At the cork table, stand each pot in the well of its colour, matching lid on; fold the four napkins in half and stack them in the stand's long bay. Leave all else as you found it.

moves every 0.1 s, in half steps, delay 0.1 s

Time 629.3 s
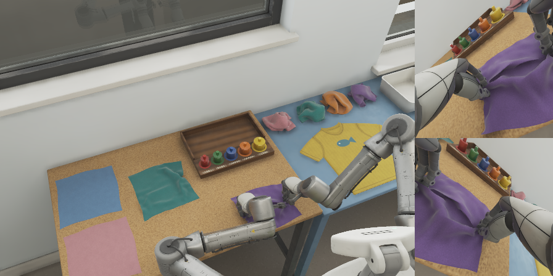C547 R579827476500600500463500593000t518545633i525554635m506557633r489553632e658723469 L537827459500600500537500407000t518454635i524438632m506447636r489444632e469788394

Rt504531485 Lt505465481
Rt503530485 Lt505465481
Rt503530485 Lt505465481
Rt503530485 Lt505465481
Rt503530485 Lt505465481
R500504500t503530485 Lt505465481
Rt503530485 L500506500t505465481
Rt503530485 Lt505465481
R500502500t503530485 L500504500t504465482
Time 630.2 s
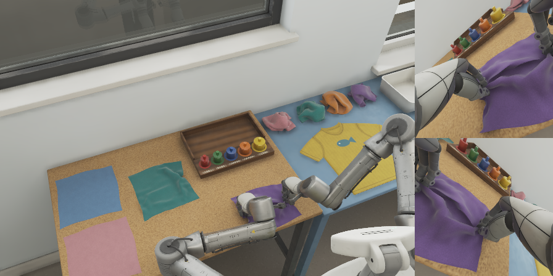C547 R579827476500600500463500593000t518546633i526555636m506557633r489551631e658723469 L537827459499600500537501407000t518453635i523438632m506447636r489444632e469788394

Rt503530485 Lt504465482
Rt503530485 Lt504465482
R502500500t503530484 L500502500t505465481
Rt503530484 Lt504465481
R500500500t503529484 Lt504465482
Rt503530484 L500502498t504465482
Rt503529485 Lt504465482
Rt503529485 Lt504465482
Rt503529485 Lt504465482
Rt503529485 Lt504465482
Rt503529485 Lt504465482
Rt503529485 Lt504465482
Rt503529485 Lt504465482
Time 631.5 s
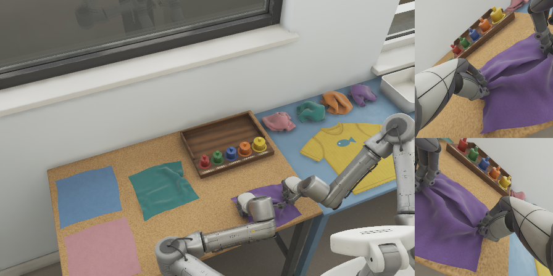C547 R579827476500600500463500593000t518546633i526555636m506557632r489551631e658723468 L537827460499600500537501407000t518453635i523438633m506447636r489444632e469788394

Rt503529485 Lt504465482
Rt503529485 Lt504465482
Rt503529485 Lt504465482
Rt503529485 Lt504465482
Rt503529485 Lt504465482
Rt503529485 Lt504465482
Rt503529485 Lt504465482
Rt503529485 Lt504465482
Rt503529485 Lt504465482
Rt503529485 Lt504465482
R500498500t503529485 L500500498t504465482
R500496500t503529485 L500498498t504465482
R502492498t503529485 L500492500t504465482
R502486498t503529485 L500488500t504465481
R502482498t503529485 L500482498t504466482
